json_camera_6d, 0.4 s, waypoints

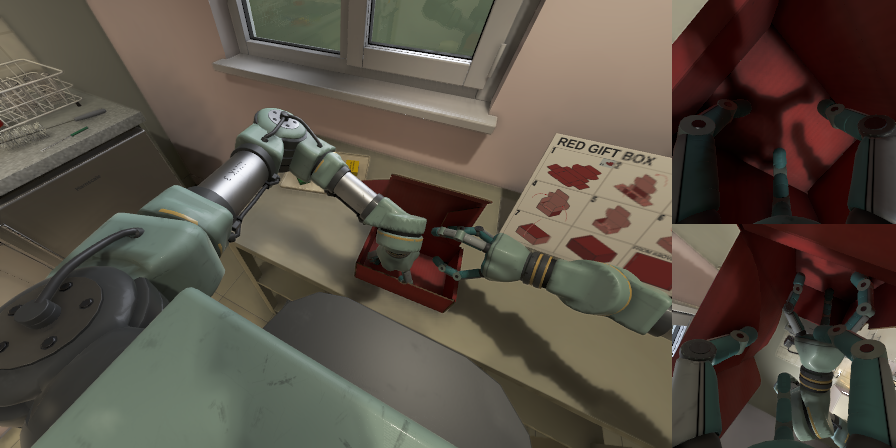R 240 38 533, -67 -25 70, -70 53 -48, 73, tips 0 -42 147, 40 23 147, -39 23 146. L 161 104 645, 19 39 90, 60 -77 21, 80, tips 0 50 146, 43 -25 147, -34 -27 146. Base. Head 27 52. Camera 596, 0 -62 -78
{"right": {"position": [0.240, 0.038, 0.533], "rotation": [0.249, 0.806, 0.536, -0.697, 0.534, -0.479], "gripper": 0.073, "thumb": [0.000, -0.042, 0.147], "index": [0.040, 0.023, 0.147], "middle": [-0.039, 0.023, 0.146]}, "left": {"position": [0.161, 0.104, 0.645], "rotation": [-0.777, -0.501, 0.380, 0.600, -0.773, 0.207], "gripper": 0.080, "thumb": [0.000, 0.050, 0.146], "index": [0.043, -0.025, 0.147], "middle": [-0.034, -0.027, 0.146]}, "base": [0.000, 0.000, 0.000], "head": [0.479, 0.901]}

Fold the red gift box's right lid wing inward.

{"right": {"position": [0.241, 0.029, 0.539], "rotation": [0.236, 0.826, 0.512, -0.698, 0.510, -0.503], "gripper": 0.076, "thumb": [0.000, -0.046, 0.147], "index": [0.039, 0.023, 0.147], "middle": [-0.039, 0.024, 0.146]}, "left": {"position": [0.160, 0.113, 0.658], "rotation": [-0.780, -0.491, 0.389, 0.591, -0.782, 0.198], "gripper": 0.092, "thumb": [0.000, 0.051, 0.147], "index": [0.040, -0.034, 0.148], "middle": [-0.048, -0.033, 0.148]}, "base": [0.000, 0.000, 0.000], "head": [0.479, 0.901]}
